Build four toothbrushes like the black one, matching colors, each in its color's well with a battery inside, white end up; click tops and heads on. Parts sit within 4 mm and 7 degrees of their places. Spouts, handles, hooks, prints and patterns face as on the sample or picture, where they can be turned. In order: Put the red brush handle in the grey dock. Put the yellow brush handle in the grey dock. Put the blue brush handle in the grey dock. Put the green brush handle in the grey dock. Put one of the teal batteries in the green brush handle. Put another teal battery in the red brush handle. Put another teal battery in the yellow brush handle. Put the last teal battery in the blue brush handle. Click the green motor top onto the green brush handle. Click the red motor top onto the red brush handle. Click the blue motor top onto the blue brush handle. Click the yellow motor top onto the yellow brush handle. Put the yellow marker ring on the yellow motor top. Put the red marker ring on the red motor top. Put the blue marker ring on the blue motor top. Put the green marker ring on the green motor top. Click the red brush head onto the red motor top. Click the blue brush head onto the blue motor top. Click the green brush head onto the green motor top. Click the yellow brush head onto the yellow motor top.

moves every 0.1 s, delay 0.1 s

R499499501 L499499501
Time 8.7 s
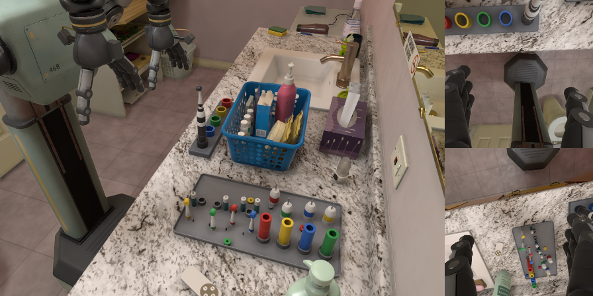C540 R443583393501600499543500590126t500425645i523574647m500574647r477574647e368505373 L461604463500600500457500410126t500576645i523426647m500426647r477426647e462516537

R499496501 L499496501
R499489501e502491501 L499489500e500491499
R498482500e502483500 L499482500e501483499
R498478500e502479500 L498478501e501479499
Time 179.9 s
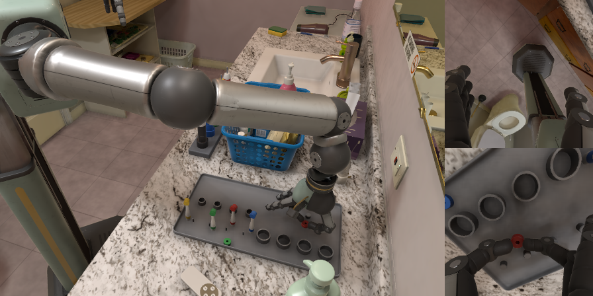C540 R553655369497600503427495569012t500483628i523593637m500512630r477592638e485560355 L415579521500600500542500409126t500576645i523426647m500426647r477426647e356509569

R497435505499504500500m500497499r500497502e497470504
R494441514499505500500e497465508
R490451526499505501500m500496499e495465510
R485463540500506501500e496470510
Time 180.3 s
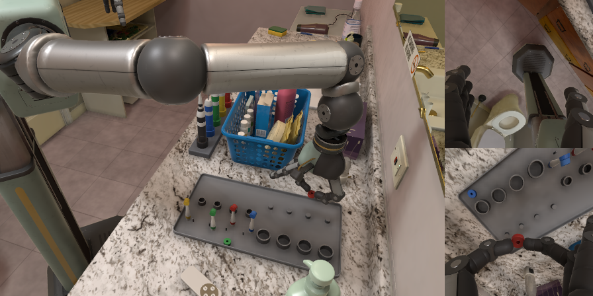C540 R552629372498600503431496573011t500484628i523594637m500513630r477587641e483547355 L415579521500600500542500409126t500576645i523426647m500426647r477426647e356509569

R480473552500507501500e497477510
R477482558499507500500e500484512
R477485563499507500500e501483517
R477487563500507500500e504483522
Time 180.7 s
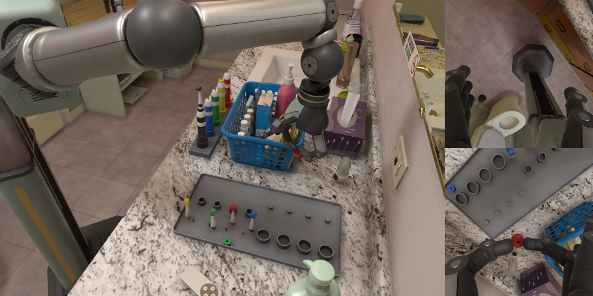C540 R545616392498600503439497579011t500484628i523594637m500513631r477587641e481536358 L415579521500600500542500409126t500576645i523426647m500426647r477426647e356509569

R477487563501508500500e504481527
R476488562500508500500e504484530
R476487563500508500500e505486534
R477488562501508500500e503483538
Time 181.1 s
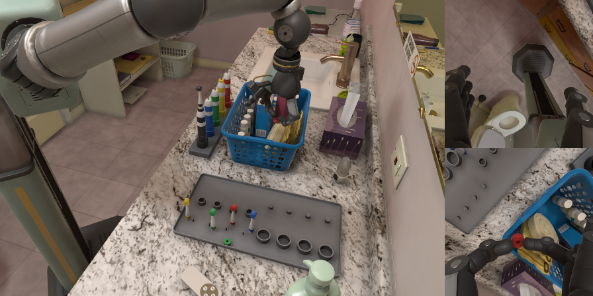C540 R535611420498600502448497585011t500484628i523594637m500513631r477587641e482528369 L415579521500600500542500409126t500576645i523426647m500426647r477426647e356509569

R478488562501508500500e503485541
R478487562500508500500e503491543
R477487562500508500500e500490547
R478487562500508500500e495487549
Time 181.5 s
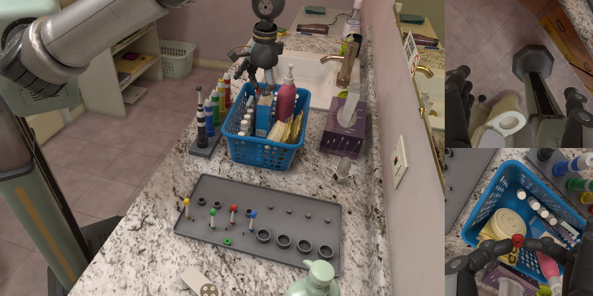C540 R526606447499600502458498591011t500484628i523594637m500513631r477587641e483522385 L415579521500600500542500409126t500576645i523426647m500426647r477426647e356509569

R477487562500507500500e494491551
R477487562501507500500e493496552
R478488561501507500500e487494554
R478489561500506499500e482495557
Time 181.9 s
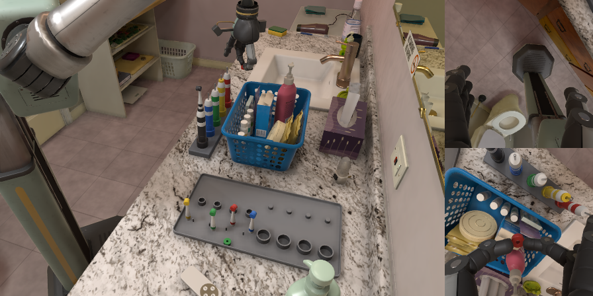C540 R516601475499600502469498595011t500484628i523594637m500513631r477587641e481518407 L415579521500600500542500409126t500576645i523426647m500426647r477426647e356509569

R479492558500505499500e482502556
R481502552501505500500e486511549
R485514541501504500500
R490529525501503500500
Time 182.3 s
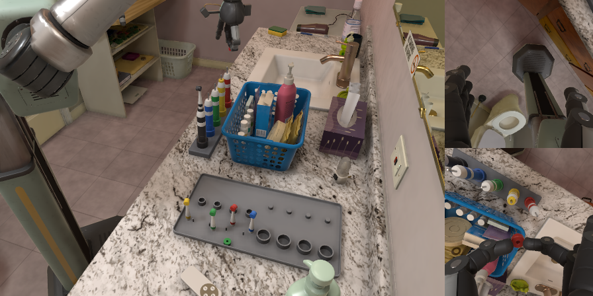C540 R507599500499600502477498597011t500484628i523594637m500513631r477587641e473518430 L415579522500600500542500409126t500576645i523426647m500426647r477426647e356509569

R495538513501502499500
R498534504
R499524500
R499512498500501500500
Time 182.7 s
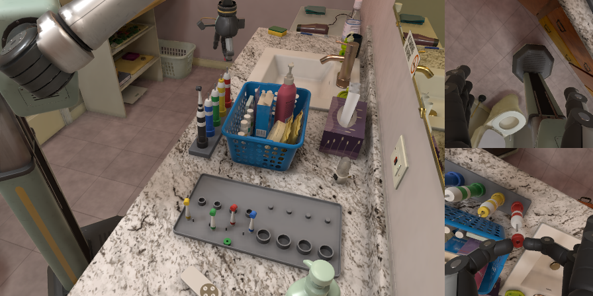C540 R504613509500600502480498598011t500484628i523594637m500513631r477587641e475527437 L415579521500600500542500409126t500576645i523426647m500426647r477426647e356509569

hold
hold
hold
hold
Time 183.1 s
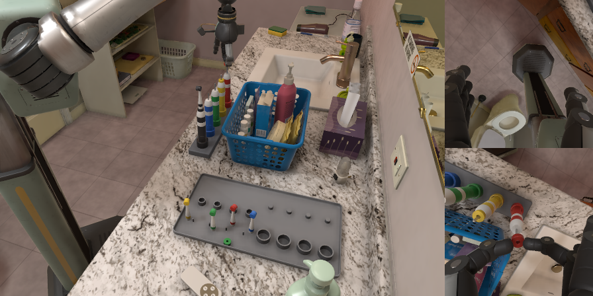C540 R504616509500600502481498598011t500484628i523594637m500513631r477587641e476529437 L415579522500600500542500409126t500576645i523426647m500426647r477426647e356509569

hold
hold
R500499496
hold
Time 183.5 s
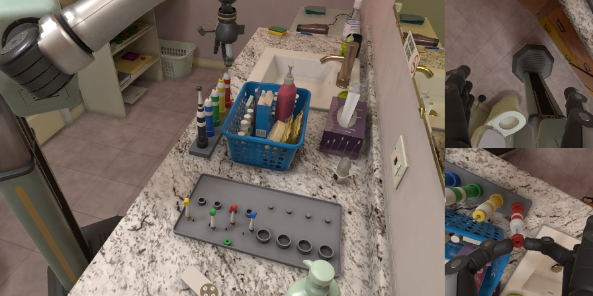C540 R504616508500600502481498598011t500484628i523594637m500513631r477587641e476529437 L415579521500600500542500409126t500576645i523426647m500426647r477426647e356509569

hold
hold
R500502499
R500503499
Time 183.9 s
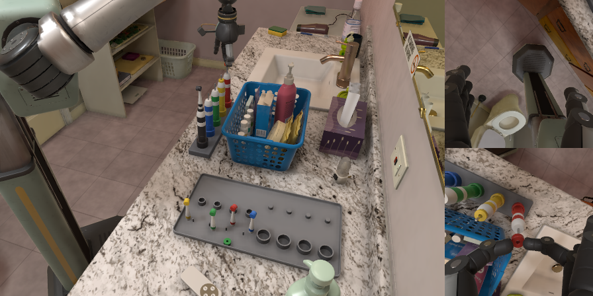C540 R505616508500600502481498598011t500484628i523594637m500513631r477587641e476529437 L415579521500600500542500409126t500576645i523426647m500426647r477426647e356509569

R500504499
R499503499
R499503498
R499503498
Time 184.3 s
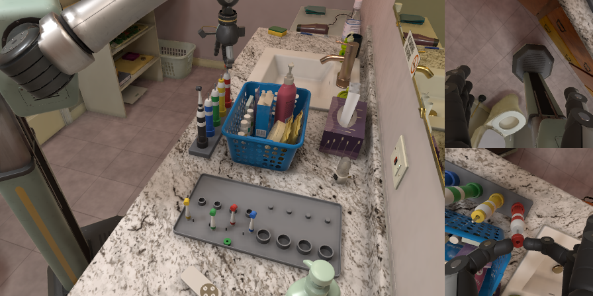C540 R505618508500600502481498598011t500484628i523594637m500513631r477587641e477530437 L415579521500600500542500409126t500576645i523426647m500426647r477426647e356509569

hold
Rm500495497
hold
hold
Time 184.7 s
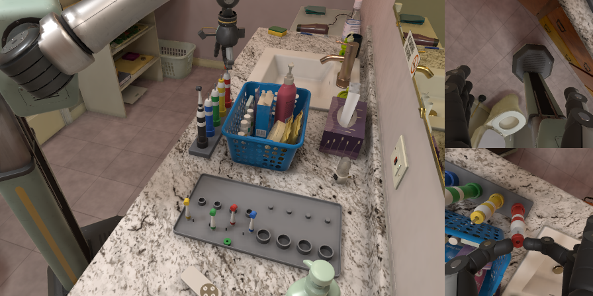C540 R505619508500600502481498598011t500484629i523594637m500513631r477587641e477530437 L415579521500600500542500409126t500576645i523426647m500426647r477426647e356509569

hold
R499504498
R499509498
R500512498
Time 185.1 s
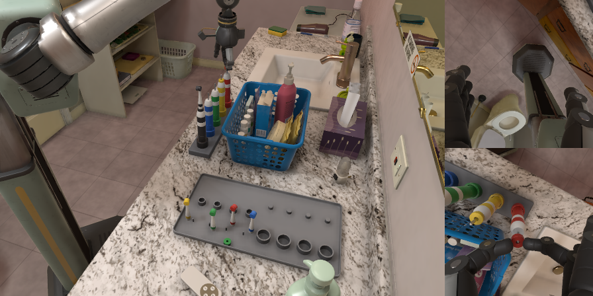C540 R505620508500600502481498598011t500484629i523594637m500513630r477587641e477531437 L415579521500600500542500409126t500576645i523426647m500426647r477426647e356509569

R500510499t500502499m500497498
R499506499t500501500m500499500
R499503498t500499500m500501500
R499500498
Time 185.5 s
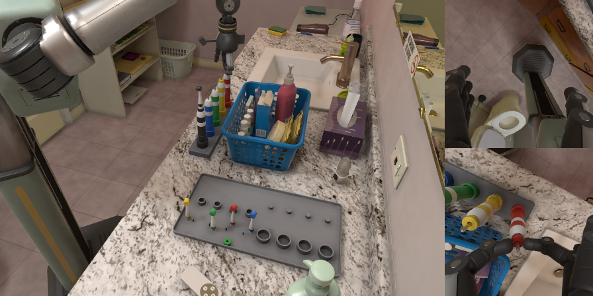C540 R505624508500600502481498598011t500483629i523594637m500513631r477587641e478533437 L415579521500600500542500409126t500576645i523426647m500426647r477426647e356509569

Rt500498500m500502500
Rt500498500m500502500r500501499
Rt500495500i500504496m500506500r500508495
Rt500497500i500505496r500512492
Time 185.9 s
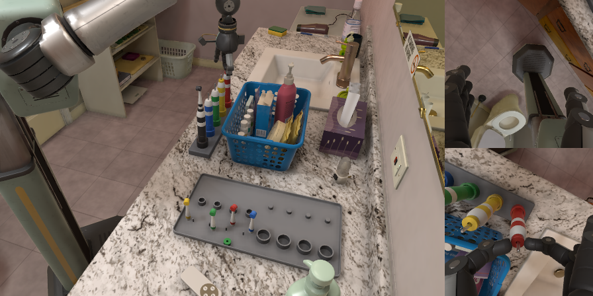C540 R505624508500600502481498598015t500482629i523594637m500515630r477587641e479533437 L415579521500600500542500409126t500576645i523426647m500426647r477426647e356509569

Rr500512491
Rr500508493
R499496498i500504496
R499489498i500504496
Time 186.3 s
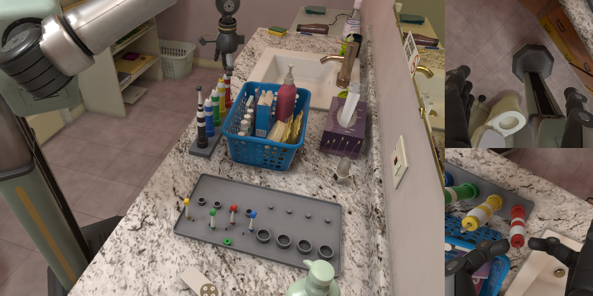C540 R505624508500600502481498598022t500479629i523598633m500519631r477598634e479533437 L415579521500600500542500409126t500576645i523426647m500426647r477426647e356509569

R500480499500501500500r500507494
R500465499500505500500i500502498e489482502
R499450498500510500500t500498500m500502500r500504496e485476502
R499440496500515500500t500495500m500505500e479470502
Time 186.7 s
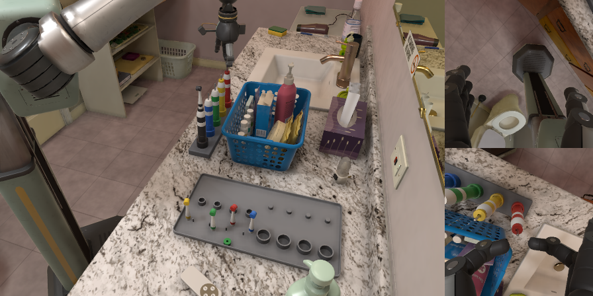C540 R505613508500600502486498599023t500479629i523597634m500519631r477602630e476529437 L415579522500600500542500409126t500576645i523426647m500426647r477426647e356509569

R499440492500518501500t500491501m500508500e476468502
R500451482500518501500t500489501m500510500r500501499e483471491
R501470470500516501500t500488504m500511504e496479477
R502489455500518501500t500491504m500509505e508484460
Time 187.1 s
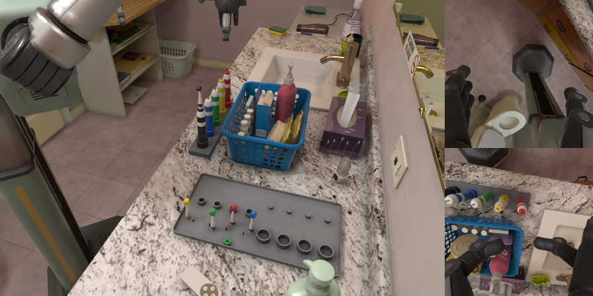C540 R505591503500600502512498599040t500470629i523596635m500528631r477602629e468515435 L414579522501600500542500409126t500576645i523426647m500426647r477426647e356509569

R502504445499521501500e516491448
R503514437499525501500e522501440
R504519433499529501500e522509437
R506521432499531501500e517513437
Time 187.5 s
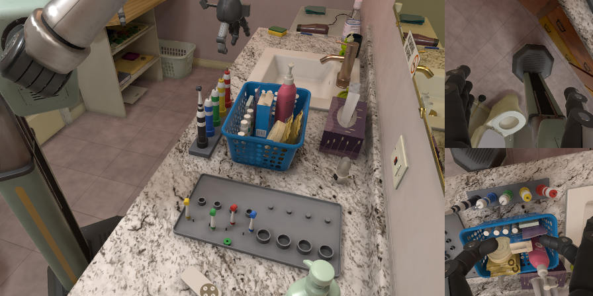C540 R507593479499600502544499590055t500463633i523596635m500535636r477603629e474511412 L415579521500600500542500409126t500576645i523426647m500426647r477426647e356509569

R508521433499531501500e507509442
R512520433499532501500t500499500e502509446
R514520435499532501500e502514450
R517521435499531501500e502518453
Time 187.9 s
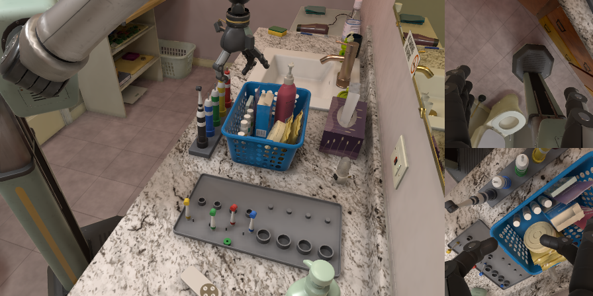C540 R512602450499600502581500559055t500463634i523596635m500535636r477603629e478515386 L415579521500600500542500409126t500576645i523426647m500426647r477426647e356509569

R520521436499530501500e500520457
R522521436499530501500e498521461
R522520438498528501500
R523520438498526500500
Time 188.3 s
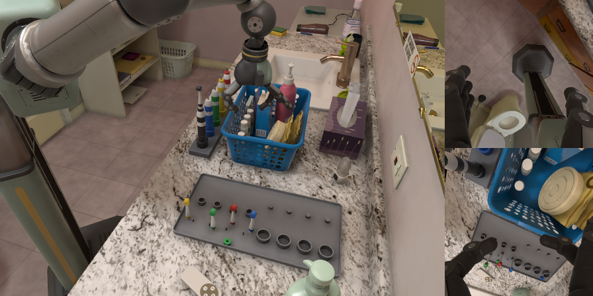C540 R521612422498600502598502517056t500462634i523596635m500535636r477603629e478524365 L415579521500600500542500409126t500576645i523426647m500426647r477426647e356509569

R523520439499524500500
R523520439499522500500
R524520438498520500500
R524520438498515500500
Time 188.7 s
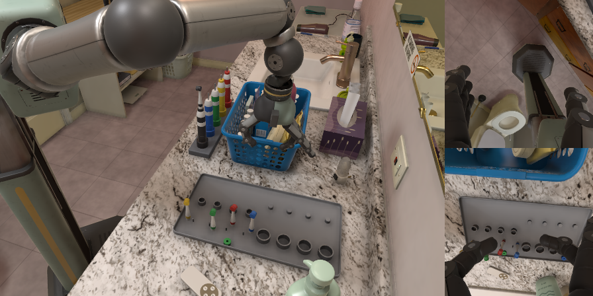C540 R532621395497600502598503482056t500462634i523596635m500535636r477603629e476534351 L415579521500600500542500409126t500576645i523426647m500426647r477426647e356509569

R523520439499509500500e499513491
R524519439499504499500e502515494
R524520439
R522524441e510521504
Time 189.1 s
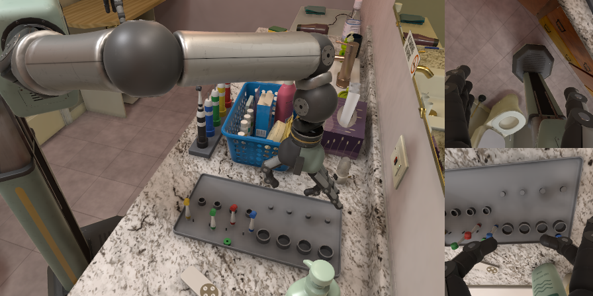C540 R542630368497600501595503470056t500462634i523596635m500535636r477603629e475541346 L415579521500600500542500409126t500576645i523426647m500426647r477426647e356509569

R521528446e514527509
R516533460e514529510
R510538473e512528510
R505532487e509523509
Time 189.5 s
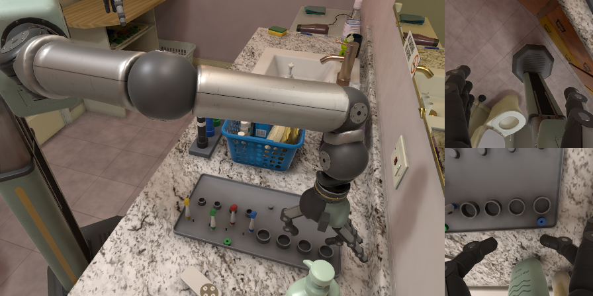C540 R551644347497600501595504470056t500462634i523596635m500535636r477603629e480552349 L415579521500600500542500409126t500576645i523426647m500426647r477426647e356509569

R501523495e505518504
R499510500e502511501
R498502500e501504501
hold
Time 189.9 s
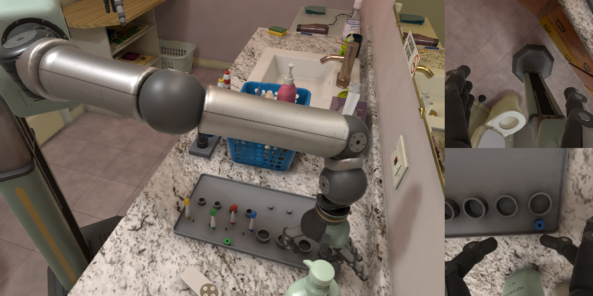C540 R552653345497600501595503470056t500462634i523596635m500535636r477603629e482560350 L415579521500600500542500409126t500576645i523426647m500426647r477426647e356509569

hold
hold
hold
R498499502
R497498503
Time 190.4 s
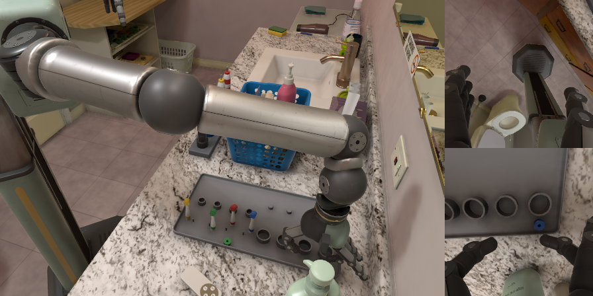C540 R552653345497600501595503470056t500462634i523596635m500535636r477603629e482559350 L415579521500600500542500409126t500576645i523426647m500426647r477426647e356509569

R498498503
hold
hold
hold
